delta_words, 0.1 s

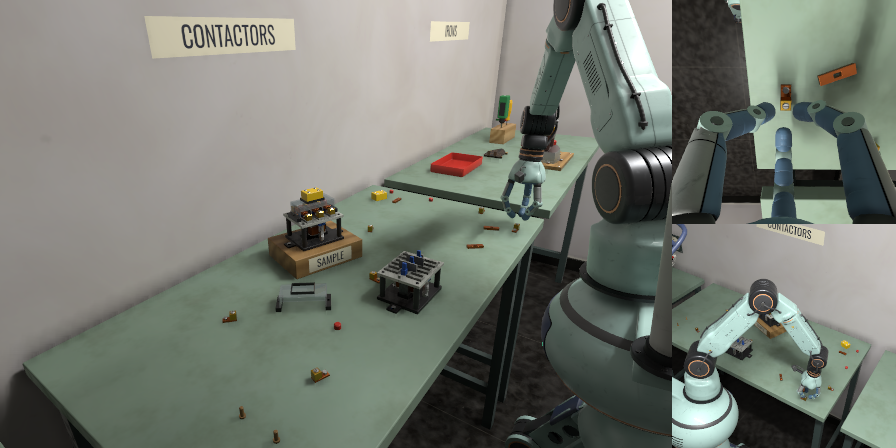R 499 463 1084, -8 99 -11, -40 7 91, 22, tips 0 -19 147, 16 9 147, -17 9 147. Base. Camera 512, -1 41 91, 100 3 0

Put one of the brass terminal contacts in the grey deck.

R left 1 down 4 open 1t500499500i500500500m500500501 B500500500
